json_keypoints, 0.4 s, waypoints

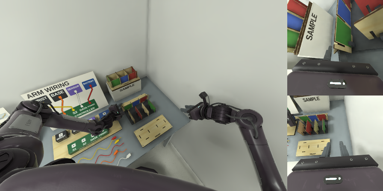R 516 -162 211, 51 49 -71, 69 -72 0, 29. L 565 281 44, 90 -7 -43, -42 -41 -81, 21. Base. Head 11 50. Camera 131 15 749, 63 12 -77, 19 -98 0
{"right": {"points": [455.0, -220.8, 296.3, 499.3, -144.4, 211.5, 533.0, -179.7, 211.4]}, "left": {"points": [457.0, 289.7, 95.5, 556.2, 272.6, 27.1, 573.5, 289.3, 60.3]}, "base": [0.0, 0.0, 0.000], "head": [0.191, 0.875]}

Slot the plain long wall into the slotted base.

{"right": {"points": [454.4, -220.0, 296.6, 499.3, -144.1, 211.6, 532.7, -179.7, 211.5]}, "left": {"points": [457.2, 291.2, 96.4, 560.3, 276.8, 35.9, 568.9, 285.1, 51.9]}, "base": [0.0, 0.1, -0.001], "head": [0.188, 0.876]}
